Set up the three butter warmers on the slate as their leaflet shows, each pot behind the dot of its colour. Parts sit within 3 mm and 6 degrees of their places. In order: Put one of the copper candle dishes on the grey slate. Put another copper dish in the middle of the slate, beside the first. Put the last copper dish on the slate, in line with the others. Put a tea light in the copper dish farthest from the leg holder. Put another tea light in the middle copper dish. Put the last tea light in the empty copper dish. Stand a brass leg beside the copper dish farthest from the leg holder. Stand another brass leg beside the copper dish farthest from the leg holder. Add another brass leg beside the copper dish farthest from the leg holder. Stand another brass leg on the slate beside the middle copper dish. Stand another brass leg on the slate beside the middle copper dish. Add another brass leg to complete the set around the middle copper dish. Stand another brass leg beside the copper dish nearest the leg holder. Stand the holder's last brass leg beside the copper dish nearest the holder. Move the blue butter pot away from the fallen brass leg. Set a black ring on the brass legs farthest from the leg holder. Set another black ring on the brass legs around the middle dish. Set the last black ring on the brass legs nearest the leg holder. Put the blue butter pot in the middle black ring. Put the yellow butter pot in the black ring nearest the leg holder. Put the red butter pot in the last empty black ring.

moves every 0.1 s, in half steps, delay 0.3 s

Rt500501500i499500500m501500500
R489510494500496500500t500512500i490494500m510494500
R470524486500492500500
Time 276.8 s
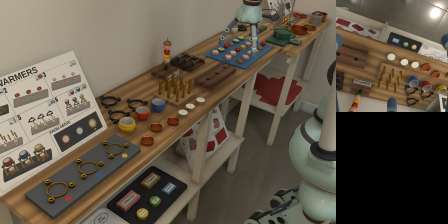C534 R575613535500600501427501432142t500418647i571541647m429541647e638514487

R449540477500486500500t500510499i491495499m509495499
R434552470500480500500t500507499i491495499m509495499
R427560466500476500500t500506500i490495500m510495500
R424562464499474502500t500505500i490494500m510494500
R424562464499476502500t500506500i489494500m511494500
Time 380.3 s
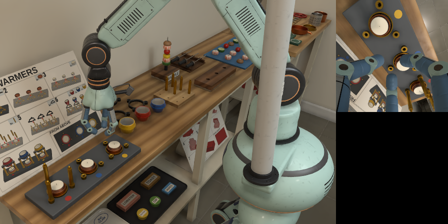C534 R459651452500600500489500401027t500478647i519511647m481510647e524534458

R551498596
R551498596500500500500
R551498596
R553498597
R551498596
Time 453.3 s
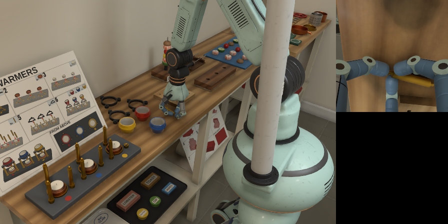C534 R516683518500600500447500585010t500487631i511505632m488507632e535538499

R501470498t500501500i494500497
R500462500
R500460500m506498496
R500462500
R500464500
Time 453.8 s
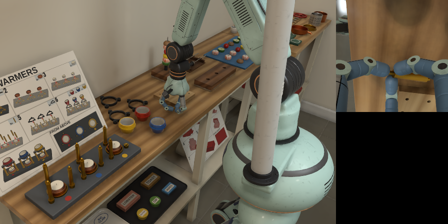C534 R516676518500600500447500585010t500488631i511505632m488506632e539533495

R500466500
R500480500
Ri494499496
Rm507499496
hold
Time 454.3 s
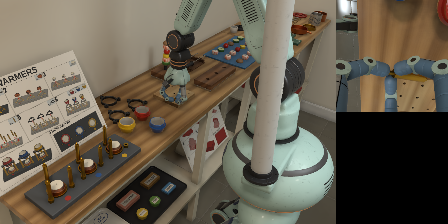C534 R516666518500600500447500585009t500488631i511506632m488506632e545527489

R500498500
R500490500498502499500t500500501
R498480499495506496500
R494468495486512491500
R488460490477518487500
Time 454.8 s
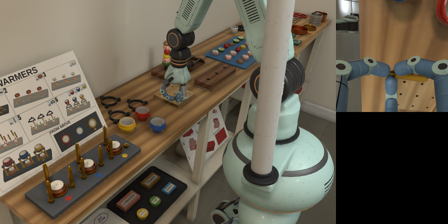C534 R516665518500600500447500585009t500488631i511506632m488506632e546527489

R481456482474522484500
R476456473474524484500
R469464465473522486500
R464474458473522489500
R461486453473524489500
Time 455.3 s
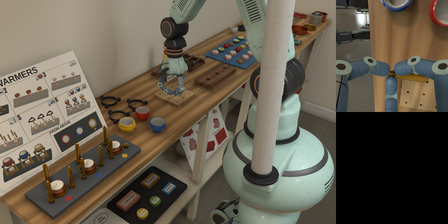C534 R514657516508599485459517590010t500488632i511506632m488506632e547526488

R458496447472524490500m507499496
R454502442471522492500
R453502441469522493500i493500496
R454502439469524493500
R454502439470524496500m507499496
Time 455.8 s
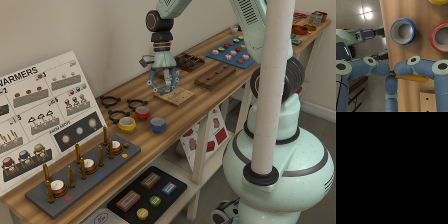C534 R505650503513590459483542589010t500488632i511506632m488506632e541530490

R452502438471524497500
R452504438470524499500t500499500
R454504439469524500500
R457504442470524502500
R460502447470524502500t500502498i495498496m505498497
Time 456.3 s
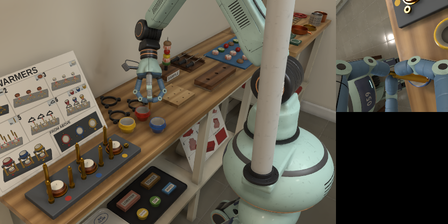C534 R491650486506575434503566575010t500488632i511506632m488506632e532537493

R465504451471524504500
R468508456471524504500
R473514463472524506500i495498497
R480522471471526507500
R486526479471526507500
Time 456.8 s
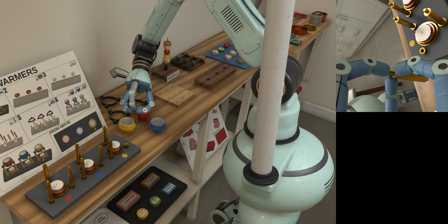C534 R479650470489554417516584552010t500488631i511505632m488506632e525544496

R494530488472524509500
R499528494477520509500
R500520500488512506500
R500514500
Ri494499497
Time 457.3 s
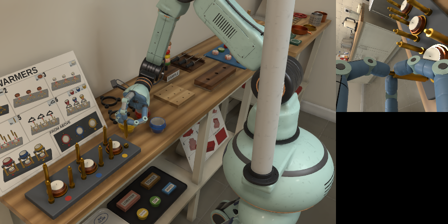C534 R473655462467529410519595524009t500488631i512505632m488506632e518556501

hold
hold
R501504498497500497500t500501500
R504510498495500493500
R503512500
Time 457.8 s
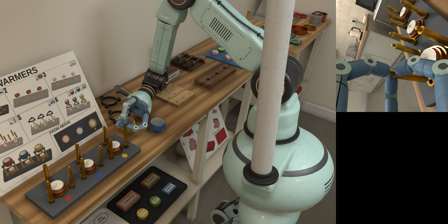C534 R473658462462523410518597518009t500488631i512505632m488506632e516560504

R501510498497500497500
R501512498
R500514500
R500516500i495501497
R500518500t500504498
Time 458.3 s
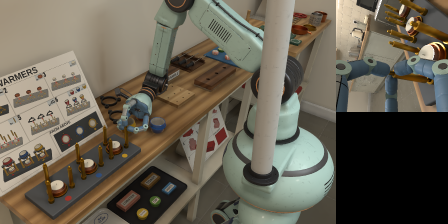C534 R474660462463522410521597515009t500488631i511505632m488506632e515563505

Ri495502498
Rt500507496i497502500
R500504497t500503497i496500499
Rt500501499i495498497m506498497
R500498500
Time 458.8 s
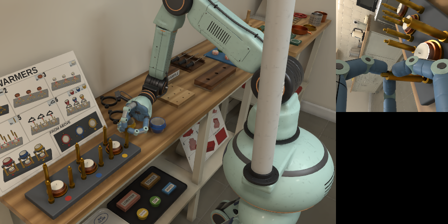C534 R474663462463522410521597515010t500486633i510503630m487503631e514566506

R500492500
R500484500
R500482500i494499497
R500482500
hold
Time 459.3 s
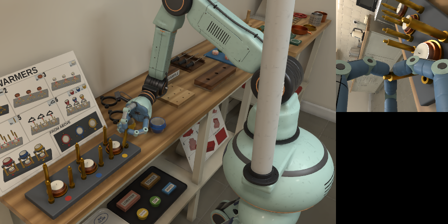C534 R473663462463522410521597515009t500487632i511504631m488505632e514565505

R500496500
hold
hold
R500502500512500494500t500500501
R500502497526500490500
R499502494530500488500i494500496m506498496
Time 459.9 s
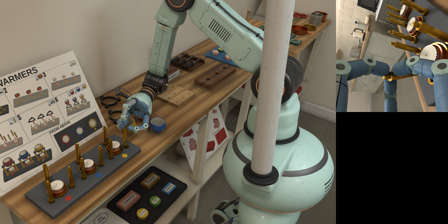C534 R474659462463522410521597515009t500487632i511504631m487505632e516562504

R499504494530500488500t500501499
R498504493531498487500
R498502496529500487500m506499497
R500500497516500493500i495499497
R500500500507500498500
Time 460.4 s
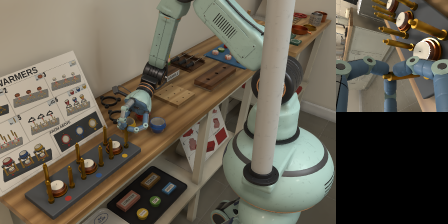C534 R473661461465542416529590534009t500487633i510504630m487504631e519552498

hold
Ri494499497
hold
R499502502498500506500
R497504503495500509500
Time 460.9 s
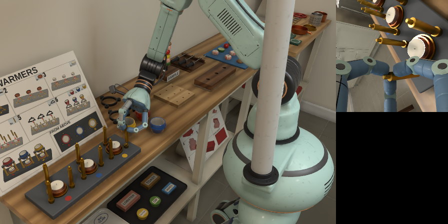C534 R473661461468555423534582545009t500487632i510504630m487504631e521546493

R499504502497500507500
hold
Rm507499496
hold
hold
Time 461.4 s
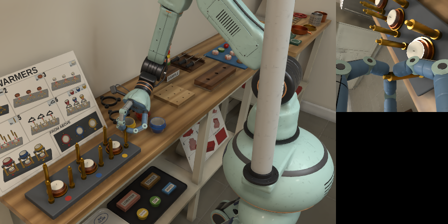C534 R473662461466552422530585544009t500487632i510504630m487504631e520548495

R503502500
R504504498
R501508498
R500510500
R500512500
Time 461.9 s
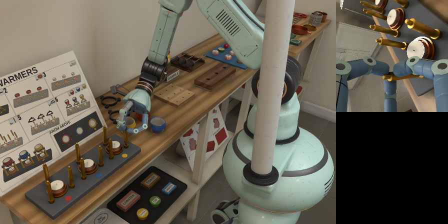C534 R473662461466552422530585544009t500487632i510504630m487504631e520548495

R500512500
hold
R500502500
hold
hold
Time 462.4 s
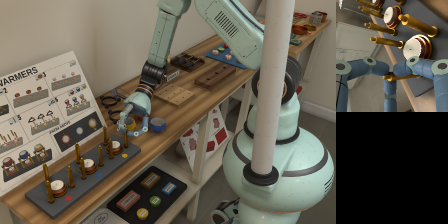C534 R473665461466552422530585544009t500487632i510504630m487504631e519550496

Ri497500498m503500498
Rt500501500i499500500m501500500
Rt500498500i502501500m498501500
Rt500495500i504502500m497502500
Rt500488500i509506501m491506500
Ri510507502m491507501
Rt500494500i507506502m495506501
hold
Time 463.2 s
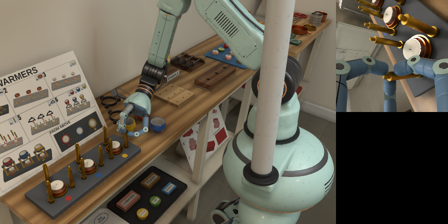C534 R473665461466552422530585544013t500485632i513505630m485505631e519550496

hold
hold
R500494503
R504480508
R507472513
R506470515
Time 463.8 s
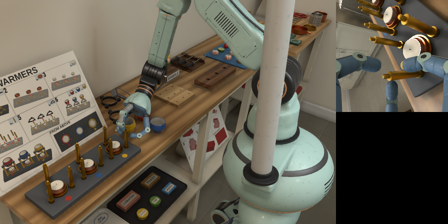C534 R473665461466552422530585544034t500475633i522512632m478512632e519551496

R504466511501500498500
R502460504505500497500
R502446501515500494500
R500428500523498491500
R502426501527498489500
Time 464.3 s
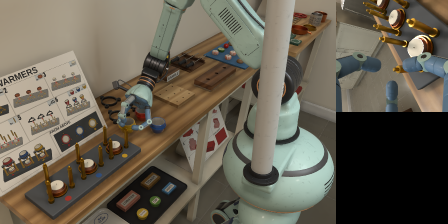C534 R475658464466553422530585544034t500475633i522512632m478512632e524545495

R503440503529498487500
R502460504529500487500
R501482506529500487500
R502494507529500487500
R502498507529500487500
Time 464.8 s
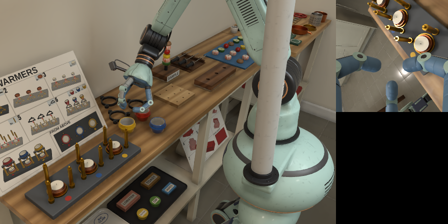C534 R475642465472570435537571560034t500475633i522512632m478512632e538528482

R503498505529500487500
R503500505530498488500
R503500505530498488500
R503500505529500487500
R502498504530500486500
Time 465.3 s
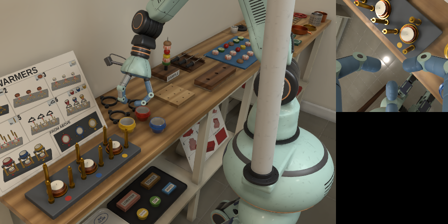C534 R476640467481588456544548576034t500475633i522512632m478512632e545523474

R500500503531500487500
R500500503530500488500
R502500501530500488500
R500500500523500491500
R500500500515500494500
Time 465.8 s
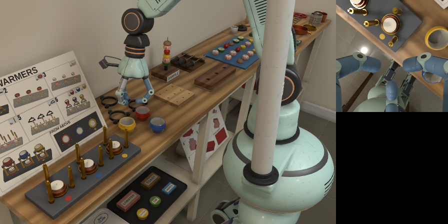C534 R477640469493598482548519586034t500475633i522512632m478512632e546521469

R500500500508500496500
hold
hold
Rm500500501
Rt500493506i506504506m494504506
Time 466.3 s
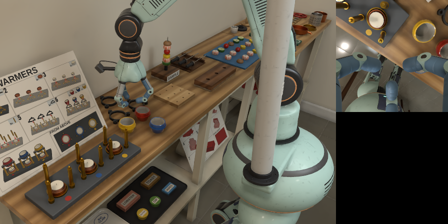C534 R477640470500600500549500587034t500475633i522512632m478512632e544522466

Rt500478513i521512514m479512514
Rt500460515i533519515m467519515
Rt500454507i538522508m462522508
hold
Rt500483497i517510497m483510497
hold
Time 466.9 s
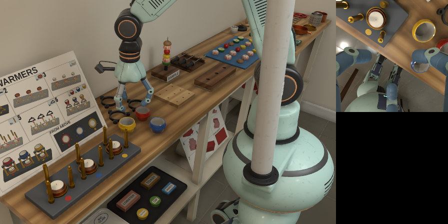C534 R477640470500600500549500587079t500452646i541524646m459524646e544522466

hold
Rt500499500
hold
R500502503500498500500t500506501i494497500m505497500
R499508523500490500500t500513500i489494500m511494500
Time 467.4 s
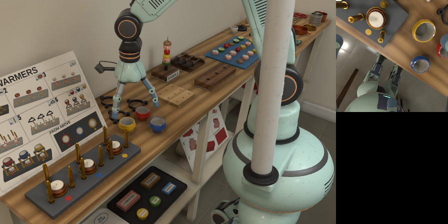C534 R477640470500600500549500587142t500418646i570541647m430541647e544522466

R499514543500478500500t500512500i490494500m510494500
R499518556500470500500t500509500i490494500m510494500
R500520560499466502500t500506500i490494500m510494500
R499520561499464502500t500505500i490494500m510494500
R499520561500462500500t500505500i490494500m510494500
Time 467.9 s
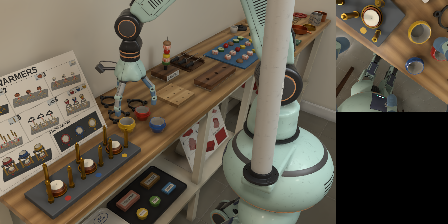C534 R477641475500600500541500591125t500429647i561535647m439535647e543523467

R501520562502462501500t500507500i490494500m510494500
R499518561502464501500t500508500i496498500m504498500
R499520561502464501500t500509500i496498500m504498500
R499520561500464500500t500509500
R499520561500462500500t500499500i496498500m504498500
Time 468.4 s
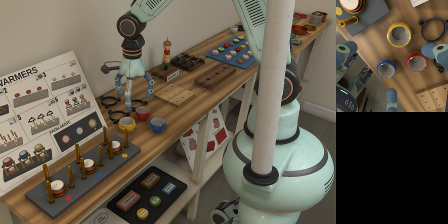C534 R477647491500600499508501600096t500439647i546526647m454527647e539526474

R499520561502462501500t500501500i491495499m509495499
R499520561502464501500i499500500m501500500
R500520560502464501500t500506499i497498499m503498499
R499520561502464501500t500504499i504502500m496502500
R499520561500464500500t500502500
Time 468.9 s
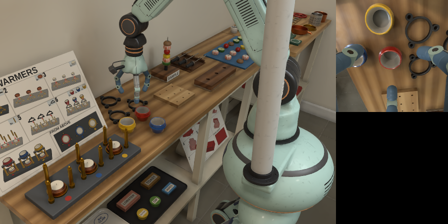C534 R477652508500600499473501596081t500447647i540523647m460523647e535530482

R499520561500462500500
R500522560502462501500
R500530554502464501500
R499540546502464501500
R499546530502470501500
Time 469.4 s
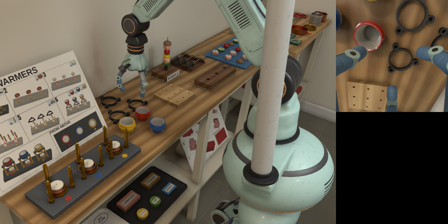C534 R478657525500600499442501581080t500451647i541524646m459524646e531536491

R500546513502476501500
R502530504
R502510501501496498500
hold
hold
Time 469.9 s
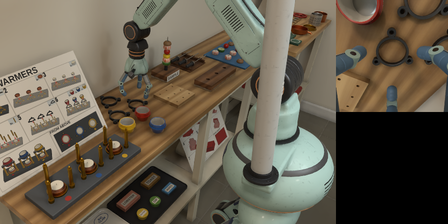C534 R478668535500600499420500561081t500451647i541524646m458524646e527544498

R499522502
R497546503
R496554502
R497546500
R501528498
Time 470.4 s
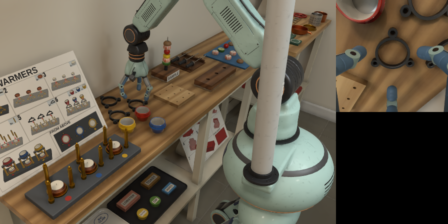C534 R478671535500600500419500559081t500451647i541524646m458524646e525546499

hold
hold
hold
Rt500506500i496497501m505497501
Rt500511500i496497500m509495500
